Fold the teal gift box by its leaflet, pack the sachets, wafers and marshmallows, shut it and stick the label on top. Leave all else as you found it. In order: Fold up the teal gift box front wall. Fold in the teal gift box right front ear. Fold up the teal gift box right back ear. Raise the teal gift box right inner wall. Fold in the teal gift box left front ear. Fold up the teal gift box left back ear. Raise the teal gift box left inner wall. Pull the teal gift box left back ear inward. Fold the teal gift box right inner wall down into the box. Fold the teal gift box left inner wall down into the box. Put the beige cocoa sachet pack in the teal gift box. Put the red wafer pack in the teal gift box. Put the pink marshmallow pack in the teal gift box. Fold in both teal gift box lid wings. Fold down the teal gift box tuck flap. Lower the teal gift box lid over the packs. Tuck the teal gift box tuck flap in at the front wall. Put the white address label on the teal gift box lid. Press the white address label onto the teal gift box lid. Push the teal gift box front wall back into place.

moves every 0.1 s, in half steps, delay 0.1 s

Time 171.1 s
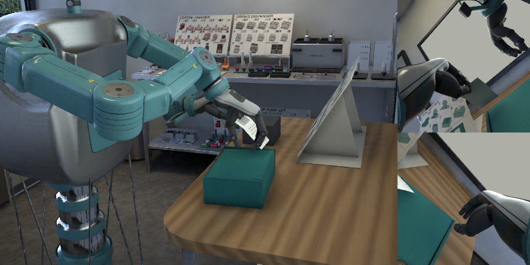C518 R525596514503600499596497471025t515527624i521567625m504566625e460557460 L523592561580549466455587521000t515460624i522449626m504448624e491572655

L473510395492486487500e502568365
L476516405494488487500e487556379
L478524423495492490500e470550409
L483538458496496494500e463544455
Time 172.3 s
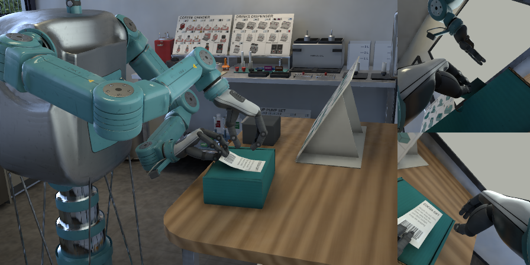C518 R525596514503600499596497471025t515527624i521567625m504566625e460557460 L512611537589537473464593510000t515460624i522449626m504448624e482597621

L497500503502498501500m501504498
L494500506
L494500504500498500500
hold
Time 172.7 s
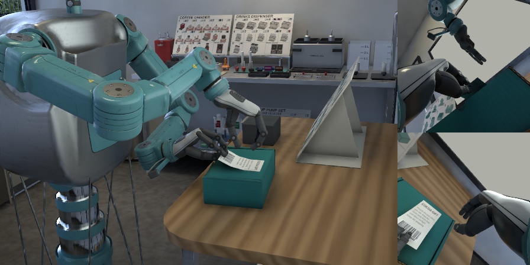C518 R525596514503600499596497471025t515527624i521567625m504566625e460557460 L511611538589538474464593511000t515460624i522449626m505449624e482598621

hold
hold
R507518523
R513536549e520514539
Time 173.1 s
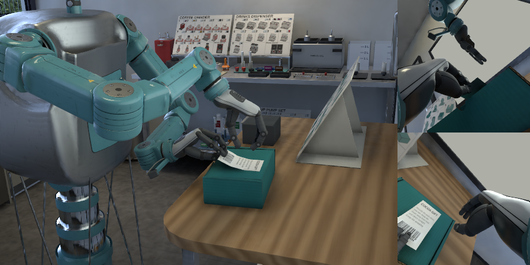C518 R525596515503600499596497471025t515527624i521567625m504566625e460557460 L511611538589538474464593510000t515460624i522449626m505449624e481598621

R517550567e525520555
R518554572e523524563
R512550557e515524554
R508544539e508522539
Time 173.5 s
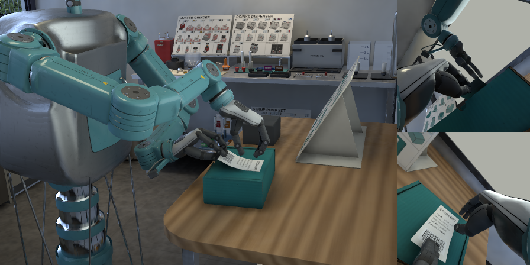C518 R528607529503600499596497471025t515527624i521567625m504566625e465561472 L511611538589538474464593510000t516460624i522449626m505449624e481598621

R505540521e501518522
R504534508
R499532502
R499534497 Lt502490496
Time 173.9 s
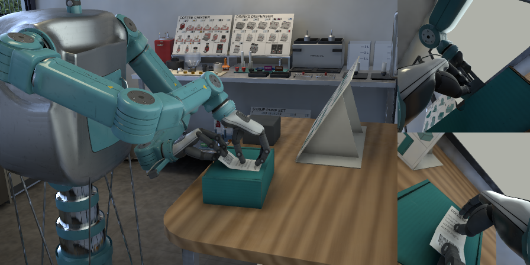C518 R529614533503600499596497472026t515526624i521567625m504566625e465565477 L511611538589538474463592511000t515461625i522450626m505449624e481598621

R499534497500502500500
Rt501501501
Rt502501501
hold
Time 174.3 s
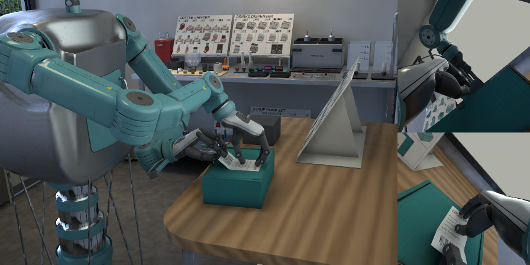C518 R530614533503600501596497471025t513526623i521567625m504566625e465566478 L511611539589538474464593511000t516461624i522450625m505449624e481598621

Rt503502502 Lt501492498i499504499m500502499
Rt504502502 L501494498t500497500i500501500m500501500
L501492498t500501500i500499500m500499500
Rt505501501 L498492499t500501500
L496492501t500501499i500497500m500497500
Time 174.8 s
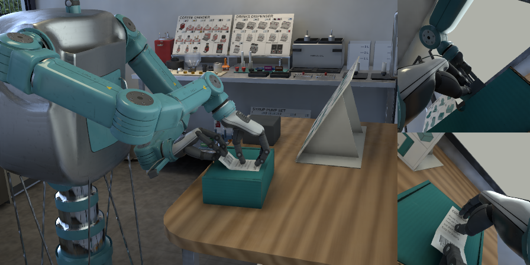C518 R529614533503600501596498471025t513527625i521567625m504566625e465566478 L511611538589538474464593511000t515463625i522450626m505449624e481598621

L489492502t500500499i501491502m500497500e487510506
Rt506501500 L479494505t500501498i501489501m500493500e479516512
L470496509t500499498i500487502m500493501e473518512
Rt506502500 L461496510t499496497i500489500e471516511
